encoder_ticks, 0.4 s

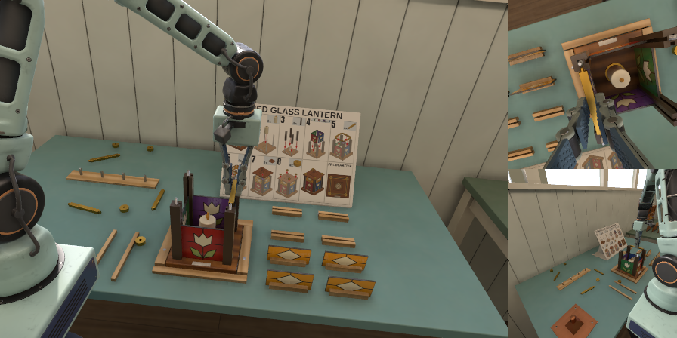R joints 21 18 -37 109 14 57 -64, 299 -343 203, 1 0 -100, 0 100 0, 11. Torso joints 357. Base. Camera -375 -400 657, 86 2 -51, 7 -99 8
2284,2253,1625,3289,2202,2696,1321,11,357,0,0,2048

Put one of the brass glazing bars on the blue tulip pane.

2285,2256,1627,3292,2204,2691,1319,0,357,0,0,2048
